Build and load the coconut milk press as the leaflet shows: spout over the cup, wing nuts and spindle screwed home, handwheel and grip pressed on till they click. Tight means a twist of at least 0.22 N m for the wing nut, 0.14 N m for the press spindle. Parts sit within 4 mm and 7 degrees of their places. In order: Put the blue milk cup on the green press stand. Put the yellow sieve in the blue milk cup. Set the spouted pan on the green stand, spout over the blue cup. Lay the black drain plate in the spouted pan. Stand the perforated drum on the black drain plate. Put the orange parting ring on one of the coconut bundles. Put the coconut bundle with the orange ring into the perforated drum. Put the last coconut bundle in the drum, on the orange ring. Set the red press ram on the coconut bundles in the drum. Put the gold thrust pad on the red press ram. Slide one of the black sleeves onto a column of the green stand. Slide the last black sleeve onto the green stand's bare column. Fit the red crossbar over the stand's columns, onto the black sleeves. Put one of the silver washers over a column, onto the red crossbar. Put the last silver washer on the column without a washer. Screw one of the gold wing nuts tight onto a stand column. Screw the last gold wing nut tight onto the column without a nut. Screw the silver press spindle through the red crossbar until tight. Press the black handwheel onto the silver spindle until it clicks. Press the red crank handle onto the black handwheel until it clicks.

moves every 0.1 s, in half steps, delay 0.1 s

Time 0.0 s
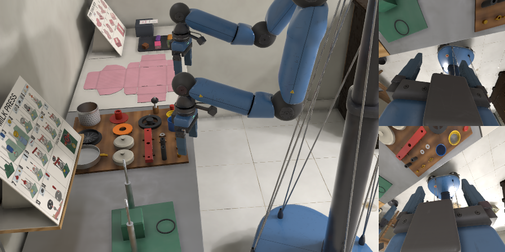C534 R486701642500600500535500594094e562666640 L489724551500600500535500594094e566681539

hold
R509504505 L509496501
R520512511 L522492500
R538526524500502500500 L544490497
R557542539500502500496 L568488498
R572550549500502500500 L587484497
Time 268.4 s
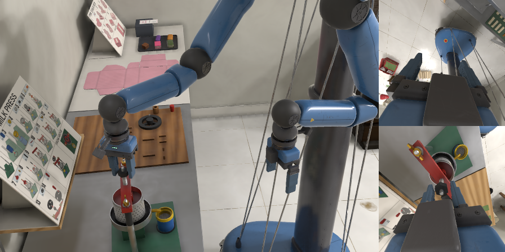C534 R442713504500600500596500472042e498653560 L557719496500600500462500592094e629673526

R498466501
R506450519
R514442546500498500500
R519462574500496500500
R521492595500494500500
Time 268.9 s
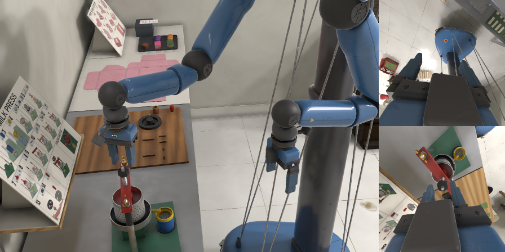C534 R443703508499600500596500471042e500656563 L556719496500600500462500592094e629673526

R519518605502492499500
R513530605501492497500
R505536602501492497500
R501540599502492499500
R499544598502494499500
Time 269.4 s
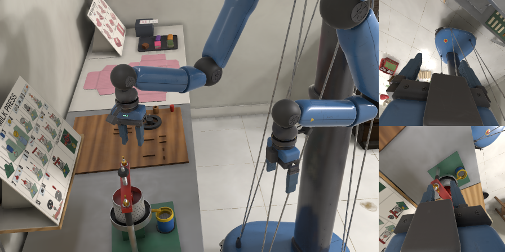C534 R446707535500600499597500477042e508671581 L557719496500600500462500592094e629673526

R494544597500494500500
R492544596500494500500
R492544596502492499500
R492544596501492502500
R492546596501494502500
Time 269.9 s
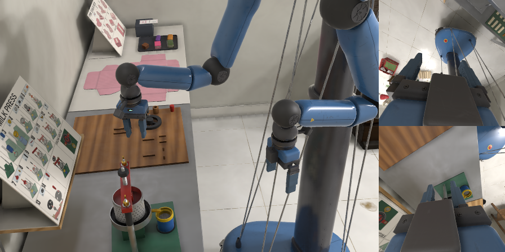C534 R445719562500600500599500483042e516678594 L557719496500600500462500592094e629673526

R492546596502494499500
R494544595502492499500
R494542597501492502500
R496542597501494502500
R496540597500494500500
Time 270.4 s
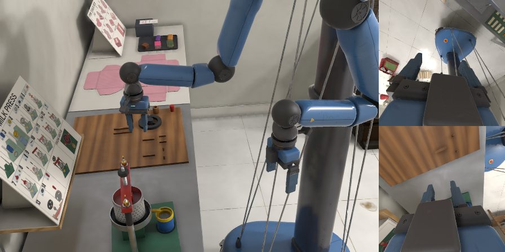C534 R443732589500600500600500490042e521681604 L556719496500600500462500592094e629673526

R497540598500494500500
R499540598503494501500
R501540599503492501500
R501538599500492500500
R501538599500494500500
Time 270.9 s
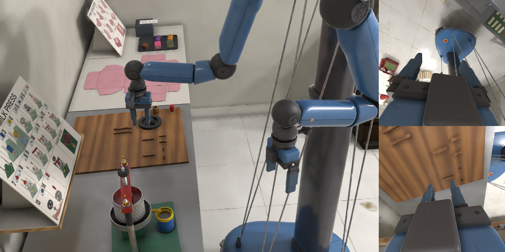C534 R442743616500600500600500497042e522681611 L556719496500600500462500592094e629673526

R501538599503494501500
R501538599503492501500
R501538597502492499500
R503538596500494500500
R503536587501494502500
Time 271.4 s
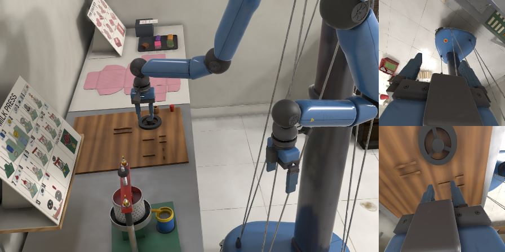C534 R443754643500600500600500504042e517679619 L557719496500600500462500592094e629673526

R503532576503494501500
R501526556
R501518534500498500500
R500510515
R498502505
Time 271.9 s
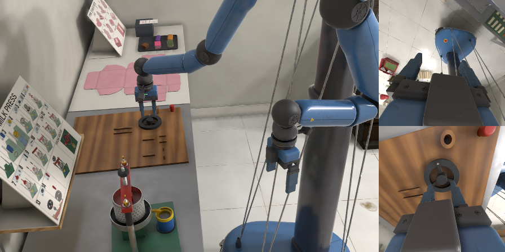C534 R444762661500600499600500508042e510675628 L556719496500600500462500592094e629673526

hold
R500500500
hold
hold
R503516501502498499500
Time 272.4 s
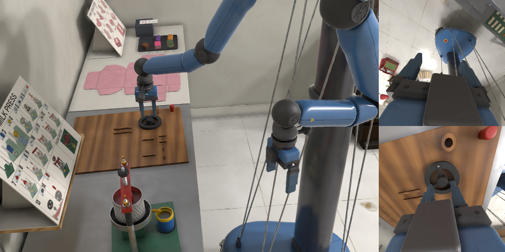C534 R443763662500600500600500508042e509674628 L557719496500600500462500592094e629673526

R503534501502496499500
R502536499500496500500
R500528500
R501520502
R500512500
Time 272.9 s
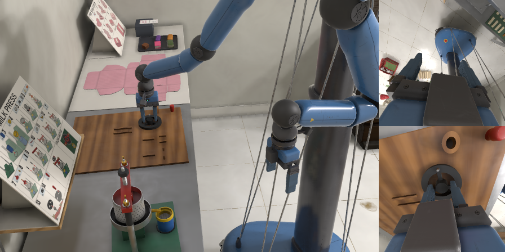C534 R444771662500600500599500510042e506672630 L556719496500600500462500592094e629673526

R500506500
R500502500
hold
R500500500500500500478
R500500500
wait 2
